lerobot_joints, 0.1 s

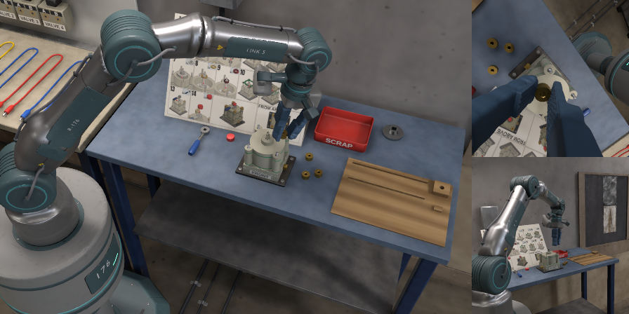R joints -35 37 71 1 84 -87, 515 349 159, -18 -11 -98, -83 -52 21, 19. Torso joints 110. Base. Camera 730 -508 1055, -24 62 -75, 94 35 -1
{"j1.pos": -35.4, "j2.pos": 37.5, "j3.pos": 70.8, "j4.pos": 0.9, "j5.pos": 83.9, "j6.pos": -86.7, "grip.pos": 21, "t1.pos": 110.0, "forward.pos": 0.0, "left.pos": 0.0, "turn_left.pos": 0.0}

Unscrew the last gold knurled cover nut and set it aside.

{"j1.pos": -31.4, "j2.pos": 38.6, "j3.pos": 70.8, "j4.pos": 5.5, "j5.pos": 81.1, "j6.pos": -64.9, "grip.pos": 0, "t1.pos": 110.0, "forward.pos": -0.1, "left.pos": 0.0, "turn_left.pos": 0.0}
